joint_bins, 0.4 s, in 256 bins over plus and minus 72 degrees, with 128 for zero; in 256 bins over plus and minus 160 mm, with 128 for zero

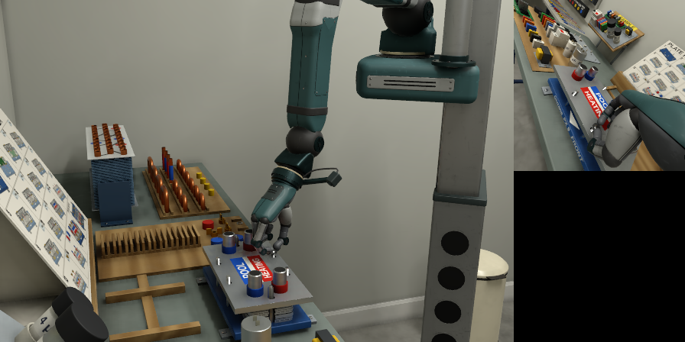R joints -68 67 108 -35 4, 236 487 63, -2 6 -100, 42 90 4, 2, tips 18 34 106, 18 58 108, 6 44 68. Torso joints 841. Base. Camera -93 1444 526, 34 -90 -28, -94 -35 0

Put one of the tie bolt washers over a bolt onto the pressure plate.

128 130 126 128 128 12 128 124 130 128 131 129 128 128 128 128 128 128 128
